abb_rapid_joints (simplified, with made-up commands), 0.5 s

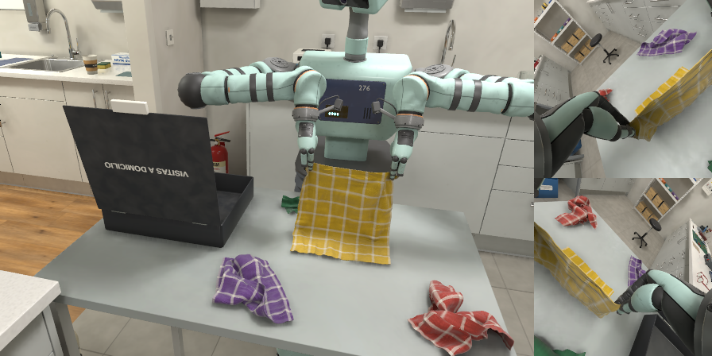R joints 85 55 -61 133 111 -117 135, 381 -87 189, -21 5 -98, 98 0 -21, 0, tips 5 38 104, 15 38 104, 5 39 53. L joints 86 63 -63 135 108 -108 127, 384 115 188, -22 -5 -97, -98 1 22, 0, tips 13 -32 106, 14 -40 105, 5 -37 55. Torso joints 251. Base. Camera 1310 -8 598, -89 -18 -43, -20 98 1
T_ROB_R: MoveAbsJ [84.8,54.9,-60.7,133.1,110.8,-116.9,134.5], v10, fine, tool0;
T_ROB_R: g_MoveTo 0.0;
T_ROB_R: Set_thumb [4.5,37.9,104.1];
T_ROB_R: Set_index [15.1,37.8,103.8];
T_ROB_R: Set_middle [4.8,39.2,52.6];
T_ROB_L: MoveAbsJ [86.0,62.6,-63.4,134.9,108.4,-108.5,126.7], v10, fine, tool0;
T_ROB_L: g_MoveTo 0.0;
T_ROB_L: Set_thumb [13.0,-31.8,105.6];
T_ROB_L: Set_index [14.4,-40.5,104.7];
T_ROB_L: Set_middle [5.3,-37.3,54.6];
Set_torso [251.5];
Set_base [0.0,0.0,0.0];

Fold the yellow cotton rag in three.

T_ROB_R: MoveAbsJ [81.7,53.7,-59.2,125.0,109.4,-114.7,125.4], v80, fine, tool0;
T_ROB_R: Set_thumb [14.4,52.6,100.0];
T_ROB_R: Set_index [16.5,28.4,99.5];
T_ROB_R: Set_middle [5.1,38.0,53.2];
T_ROB_L: MoveAbsJ [84.0,60.0,-63.1,126.2,107.6,-106.7,118.9], v80, fine, tool0;
T_ROB_L: Set_thumb [13.4,-43.9,101.7];
T_ROB_L: Set_index [15.6,-32.8,101.5];
T_ROB_L: Set_middle [5.3,-36.8,54.9];
Set_base [0.1,0.0,0.0];
